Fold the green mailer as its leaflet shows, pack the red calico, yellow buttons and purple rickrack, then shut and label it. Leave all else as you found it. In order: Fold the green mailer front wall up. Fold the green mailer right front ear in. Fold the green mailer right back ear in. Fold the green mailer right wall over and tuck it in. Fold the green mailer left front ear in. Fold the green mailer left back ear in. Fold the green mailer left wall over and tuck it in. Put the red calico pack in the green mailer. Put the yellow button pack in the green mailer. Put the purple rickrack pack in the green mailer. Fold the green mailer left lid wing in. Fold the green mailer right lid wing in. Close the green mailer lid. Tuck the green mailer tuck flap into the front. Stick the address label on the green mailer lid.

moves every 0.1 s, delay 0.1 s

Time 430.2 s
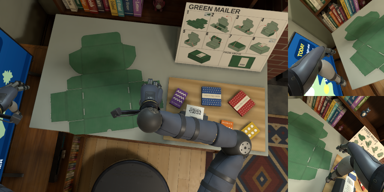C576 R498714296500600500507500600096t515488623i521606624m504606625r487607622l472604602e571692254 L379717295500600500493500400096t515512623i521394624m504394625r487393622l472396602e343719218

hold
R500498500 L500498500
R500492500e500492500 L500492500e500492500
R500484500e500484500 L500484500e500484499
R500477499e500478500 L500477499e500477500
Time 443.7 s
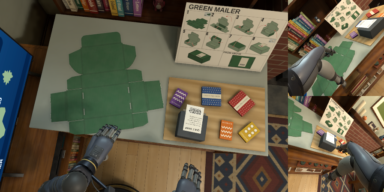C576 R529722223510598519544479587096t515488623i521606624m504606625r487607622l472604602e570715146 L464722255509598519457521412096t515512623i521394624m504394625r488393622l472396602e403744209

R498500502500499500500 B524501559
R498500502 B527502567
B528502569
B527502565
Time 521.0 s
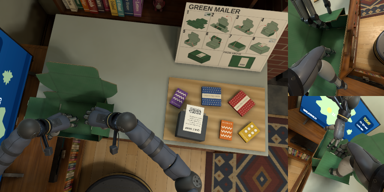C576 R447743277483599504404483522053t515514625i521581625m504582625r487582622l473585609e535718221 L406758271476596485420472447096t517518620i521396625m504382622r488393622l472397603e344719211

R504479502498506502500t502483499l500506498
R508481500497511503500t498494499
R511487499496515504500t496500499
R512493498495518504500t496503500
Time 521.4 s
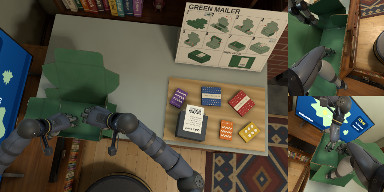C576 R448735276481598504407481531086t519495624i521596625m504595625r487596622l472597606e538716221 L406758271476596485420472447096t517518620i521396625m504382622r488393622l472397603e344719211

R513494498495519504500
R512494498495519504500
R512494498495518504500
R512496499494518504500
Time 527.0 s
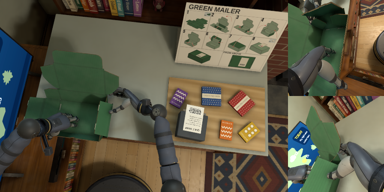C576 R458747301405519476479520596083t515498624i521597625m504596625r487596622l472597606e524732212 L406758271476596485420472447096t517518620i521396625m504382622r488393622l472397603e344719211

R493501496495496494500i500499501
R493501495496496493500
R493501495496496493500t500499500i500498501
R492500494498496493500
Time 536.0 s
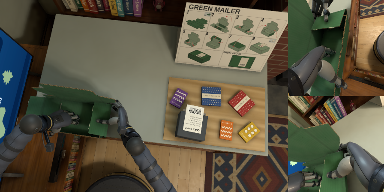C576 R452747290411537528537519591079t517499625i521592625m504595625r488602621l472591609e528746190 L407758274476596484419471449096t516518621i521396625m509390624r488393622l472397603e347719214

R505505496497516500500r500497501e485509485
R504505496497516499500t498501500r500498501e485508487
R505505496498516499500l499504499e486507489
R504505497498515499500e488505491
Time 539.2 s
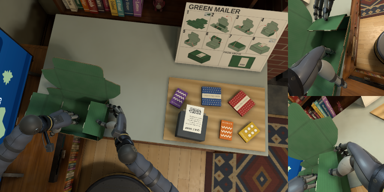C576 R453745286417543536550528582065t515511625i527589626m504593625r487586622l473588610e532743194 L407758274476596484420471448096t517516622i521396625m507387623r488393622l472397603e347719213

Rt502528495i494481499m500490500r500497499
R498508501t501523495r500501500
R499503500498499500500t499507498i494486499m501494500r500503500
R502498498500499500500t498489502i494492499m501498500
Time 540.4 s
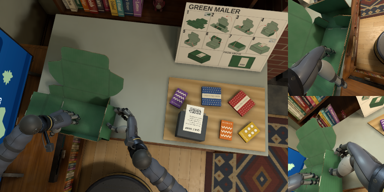C576 R464740282416541535545517588052t515513624i521581625m504581625r487582622l473582611e545741188 L407758274476596484419471448096t517516622i521396625m508387623r488393622l472397603e347719213

R507506502
R503504503501498500500l499503499
R499502503l500500499
hold
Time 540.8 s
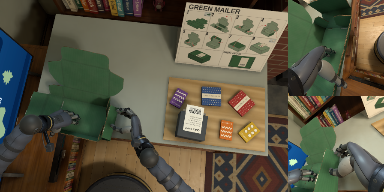C576 R467741282413539529537512592052t515513624i521580625m504580625r487581622l472584610e551738187 L407758274476596484419471448096t517516622i521396625m508387623r488393622l472397603e347719213

L500502503500500500500
hold
Lm500500501
Lm500502501
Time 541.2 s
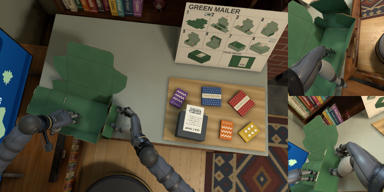C576 R466742283413540529537513592052t515513624i521580625m504580625r487581622l473583609e551738187 L407758275478597486419474448096t516516622i521396625m504380622r488393622l472397603e346719212

hold
Lm502506502
L498504499498500502500m503508503
R499499498499502500500 L497511497495500506500
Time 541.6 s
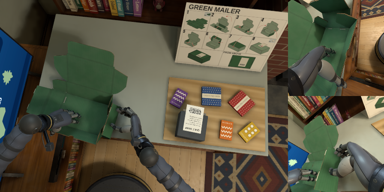C576 R466742283413539529537513592052t515513624i521580625m504580625r487581622l473583609e551738187 L407758275477596485419473448096t516516622i521396625m504380622r488393622l472397603e347719213

R500499497499502499500 L496516496494500508500m501508503
R503502498501498499500 L495517495494500507500m501508503
R507506501504493499500
R509507502504491500500
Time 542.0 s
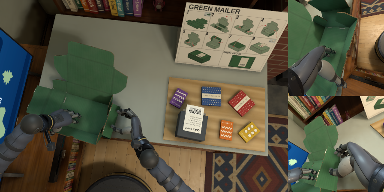C576 R467741281413540529536511593052t515513624i521580625m504580625r487581622l473583609e552738186 L407758275474596485420470447096t516516622i521396625m505378621r488393622l472397603e348719214

R509505502504492500500
hold
R501502502
hold
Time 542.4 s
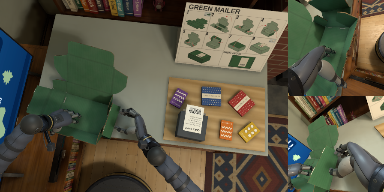C576 R470743281411539523527507596052t515513624i521580625m504580625r487581622l473583609e559733186 L407758275475596485420471447096t516516622i521396625m505379620r488393622l472397603e347719214

hold
R500501502 Lt501485503
Lt502482503
hold
hold
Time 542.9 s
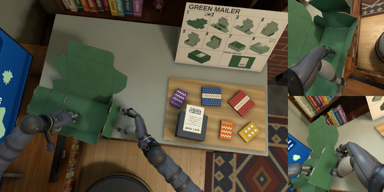C576 R470743281411539523528507596052t515513624i521580625m504580625r487581622l473583609e559733186 L407758275475596485420471447096t518508623i521396625m506378620r488393622l472397603e347719214

hold
Lt499494501
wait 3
Lt499505500m500500501l500499500
Lt499507500
Lt499507499
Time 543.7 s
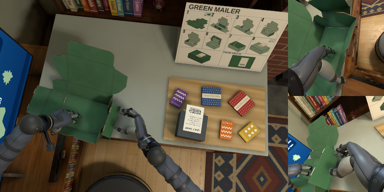C576 R470743281411539523528507596052t515513624i521580625m504580625r487581622l473583609e559733186 L407758275475596485420471447096t518505624i521396625m506377620r488393622l472397603e347719214

Lt499502500m500501501
Lt499496501
Lt500493501l500501500
hold
hold
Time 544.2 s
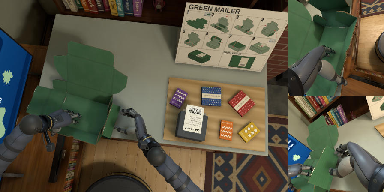C576 R470742281411539523528507596052t515513624i521580625m504580625r487581622l473583609e559733186 L407758274475596485420471447096t519509624i521396625m505376618r488393622l472397603e347719214

Lt499494500
Lt498494500
hold
Lt497496501
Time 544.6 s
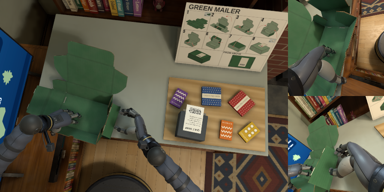C576 R470742281411539523528507596052t515513624i521580625m504580625r487581622l473583609e559733186 L407758274475596485420471447096t519505623i521396625m505376618r488393622l472397603e347719213

Lt497499501
L498515498493501506500
L498514499493503507500
L497514500492505508500
L497514500492506509500
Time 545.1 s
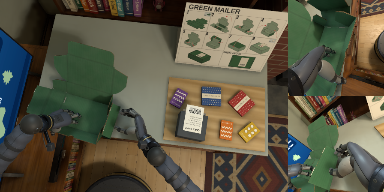C576 R470742281411539523528507596052t515513624i521580625m504580625r487581622l473583609e559733186 L407758274474595485420470448096t518506624i521396625m505376618r488393622l472397603e347719214

L497513500492506510500
L497514501491506510500
L496514501491506510500
L496514500491506510500
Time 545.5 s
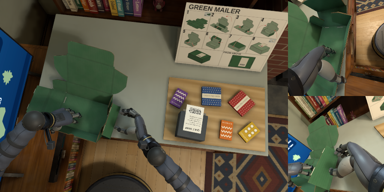C576 R470742281411539523528507596052t515513624i521580625m504580625r487581622l473583609e559733186 L406757276468593485418464455096t519505624i521396625m504377618r488393622l472397603e350718218

L496515500491506511500
L496515500492506511500t498503499
L495515499492506510500t497506499
L495516498492504509500t497506498
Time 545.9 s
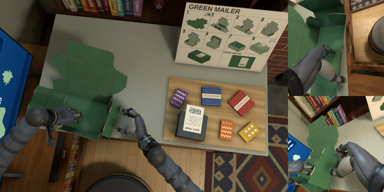C576 R470742281411539523528507596052t515513624i521580625m504580625r487581622l473583609e559733186 L406756277461591485417459462096t519504624i521396625m504377618r488393622l472397603e352717221

Lt498502499
hold
Lt498495501
Lt499487502
Lt501477502
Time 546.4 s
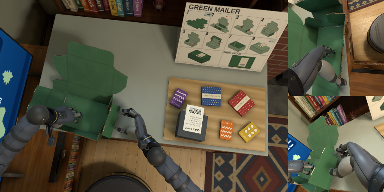C576 R470742281411539523528507596052t515513624i521580625m504580625r487581622l473583609e559733186 L406756278460590485417457465096t518509623i521396625m504378618r488393622l472397603e353717222

hold
hold
hold
hold
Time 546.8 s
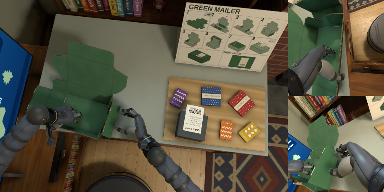C576 R470742281411539523528507596052t515513624i521580625m504580625r487581622l473583609e559733186 L406756277460590485417457465092t520493625i521396625m504377618r488393622l472397603e353717222

hold
hold
hold
hold
hold
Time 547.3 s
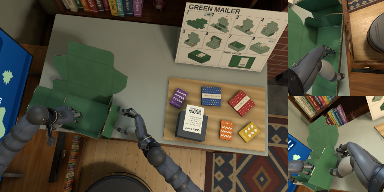C576 R470742281411539523528507596052t515513624i521580625m504580625r487581622l473583609e559733186 L406756277460590485417457465090t520491625i521396625m504376617r488393622l472397603e353717222

hold
hold
hold
hold
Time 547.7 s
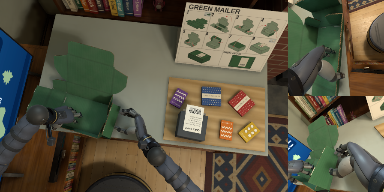C576 R470742281411539523528507596052t515513624i521580625m504580625r487581622l473583609e559733186 L406755277460590485417457465090t520491625i521396625m504376617r488393622l472397603e353717222

Re491510494
Re480520488
Re474525485
Re470524485
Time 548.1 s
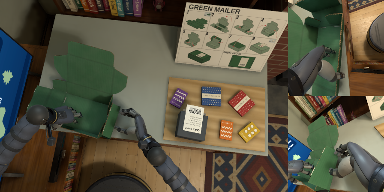C576 R470742281411539523527507596052t515513624i521580625m504580625r487581622l473583609e555737184 L406755277460590485417457465090t520491625i521396625m504376617r488393622l472397603e353717222

Re466523485
R499502503e463522486
Re459521487
Re456518488
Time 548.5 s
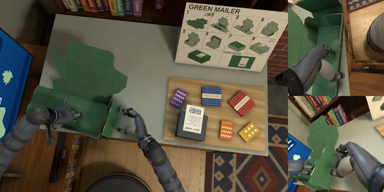C576 R470742281411539523527507596052t515513624i521580625m504580625r487581622l473583609e541746178 L406755277460590485417457465090t520491625i521396625m504377617r488393622l472397603e353716222

Re453515489
Re458511492
hold
L496517497
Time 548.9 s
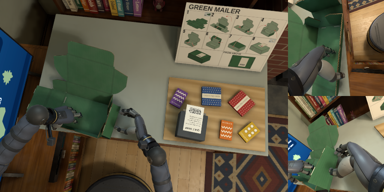C576 R470742281411539523527507596052t515513624i521580625m504580625r487581622l473583609e523753173 L406756277460590485417457465090t520491625i521396625m504376617r488393622l472397603e353717222

hold
hold
R500503505t500499500i500501500m500501500l500501500
R504508515501500502500t500491500i500509500m500510500r500509500l500506500e513496508 L495517498494502508500
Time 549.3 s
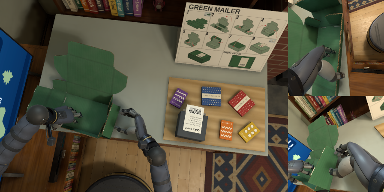C576 R470742281411539523528507596052t515513624i521580625m504580625r487581622l473583609e522753173 L406755277460590485417457465090t520491625i521396625m504376617r488393622l472397603e353717222

R508514527503499504500t500484500i500516500m500516500r500515500l500512498e528490517 L495518498494504508500
R509517534502498508500e531486524 L495518499493505508500
R507517535501498511500l500507497e519487526 L495518499493505507500
R504515534499497513500 L495519499494505507500
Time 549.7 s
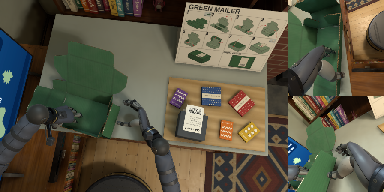C576 R473746289408532522525505597078t515500624i521594625m504594625r487594622l473593608e530750180 L406755278459590487416457468089t520490625i521396625m503377618r488393622l472397603e353716222

R500513531499496513500l500502499 L494519499494505507500
R491507527499495509500e492490528
R483503522499493505500l500499501e494488528
R482498514499492502500l500500501e497488524
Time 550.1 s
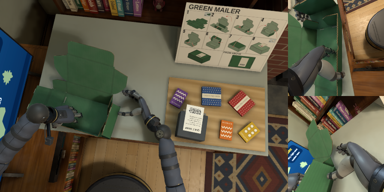C576 R471750302402515515516510598084t515497624i521596625m504596625r487596622l473597606e530745191 L406756279459590489414457472086t522488625i521396625m503378618r488393622l472397603e354716223

R486497506498492499500e499490516
R490498500496492498500t498503501l500501500
R492499498495493498500
R493500498495493497500t499502501
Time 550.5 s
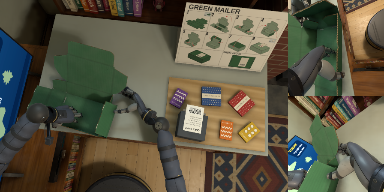C576 R466748302401516502504513599084t515497624i521596625m504596625r487596622l473596607e530740199 L406756279459590489414457472086t521488625i521396625m503378618r488393622l472397603e354716223

R492499498495493497500
R492500498494494497500i500499501
R492501498494494497500
R492501497495495496500
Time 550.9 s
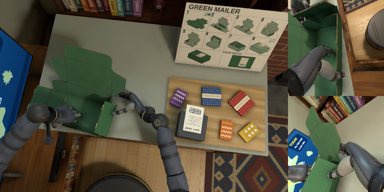C576 R463747300402519492496521598083t515499625i521597625m504596625r487596622l472597606e531738203 L406756279459590489414457472087t521489625i521396625m503378618r488393622l472397603e354716223

R491501497495495494500t500499500r500498500
R491501497494496494500t500503500i500497500m500498500r500495500l500496502
R491501496494496494500t501508501i500495501m500497500
R491500495497496493500t501512501i500493501m500496500e500497504
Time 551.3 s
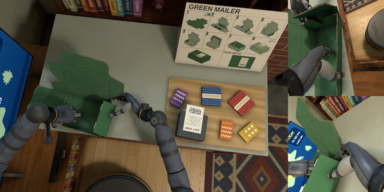C576 R460747298405526484491529595081t515500625i521596626m504595625r487593622l472595607e533735206 L406756279459590489414457472087t521489625i521396625m503378618r488393622l472397603e353716223

R491499495500496493500t500508501i500495501m500498500
R491499495501497494500t500502500m500498500r500498500l500498501
R492499495502497495500t499497499i500499499m500499500
R493499494502498496500t499495499i500500499r500498500l500498501
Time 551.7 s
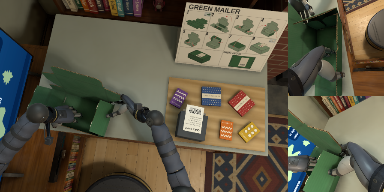C576 R457746294408534479490530595069t516508626i521592626m504593625r487591621l473592608e533733207 L406756279459591489414458472087t521489625i521396625m503378618r488393622l472397603e353716223

R494499494503499496500t499495499r500499500
R495500496t500497499i500499500m500498500r500499500l500497501
Ri500499500r501499500
Rt500499500i500499500m500497500r501499500
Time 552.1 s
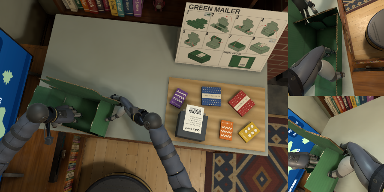C576 R456746292410540480490527596075t515503625i521593625m504594625r487594621l473590609e535734207 L406756279459590489414457473087t521489625i521396625m504378618r488393622l472397603e353716223

Rt500495500i500503500m500502500r501503500l500507497
Rt500495500i500504500l500509496
Rm500502500r500503501l500509496
Rt500498500l500503499
